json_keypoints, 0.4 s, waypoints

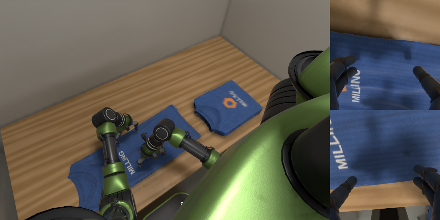R 356 -23 891, 0 -1 -100, -3 -100 1, 98, tips 0 -58 146, 12 57 147, -12 57 147. L 537 13 892, -1 0 -100, 8 -100 0, 99, tips 0 59 146, 12 -57 147, -12 -57 147. Base. Camera 70 123 1769, 45 -34 -82, -57 -82 3
{"right": {"points": [356.0, -22.0, 1011.1, 357.6, 36.6, 890.8, 354.5, -81.8, 891.4], "thumb": [0.0, -58.4, 145.6], "index": [11.5, 57.0, 147.0], "middle": [-11.5, 57.2, 146.8]}, "left": {"points": [537.3, 13.0, 1011.6, 541.3, -45.9, 891.5, 532.1, 72.3, 891.7], "thumb": [0.0, 58.6, 145.9], "index": [11.5, -57.0, 146.9], "middle": [-11.5, -57.2, 146.8]}, "base": [0.0, 0.0, 0.000]}

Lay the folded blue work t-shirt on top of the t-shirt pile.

{"right": {"points": [352.3, -7.2, 1006.9, 350.6, 53.1, 887.1, 354.0, -66.6, 886.7], "thumb": [0.0, -58.7, 145.6], "index": [11.5, 57.5, 147.0], "middle": [-11.5, 57.3, 146.7]}, "left": {"points": [535.9, -0.4, 1007.0, 537.9, -60.3, 887.0, 534.4, 59.7, 887.0], "thumb": [0.0, 58.9, 145.8], "index": [11.5, -57.4, 146.8], "middle": [-11.5, -57.3, 146.7]}, "base": [0.2, 0.0, 0.000]}
